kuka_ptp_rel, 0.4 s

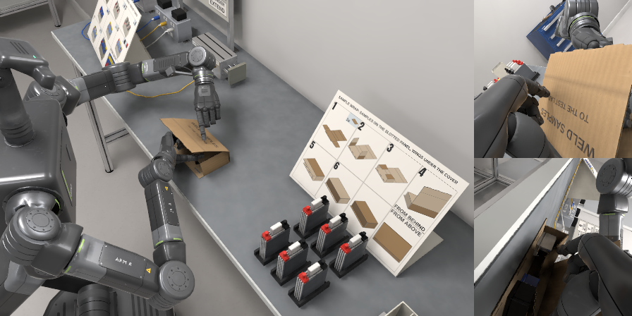R joints 57 17 -78 117 16 -41 -34, 407 168 46, 84 40 -36, -43 90 0, 69, tips 12 -8 122, 15 107 123, 6 44 74, -10 40 66, -22 39 59. L joints 58 48 -39 87 119 -87 -64, 457 195 82, -3 -36 -93, 11 93 -36, 71, tips 15 11 122, 16 -106 124, 6 -43 74, -10 -40 66, -21 -40 59. Torso joints 273. Base. Camera 324 -851 1055, 15 67 -72, 97 -23 0

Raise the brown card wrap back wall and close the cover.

R: GRIP(69.3)
L: PTP_REL {A1 -1.28, A2 -0.13, A3 0.89, A4 -1.14, A5 1.71, A6 -0.11, A7 -1.67}
L: GRIP(68.0)
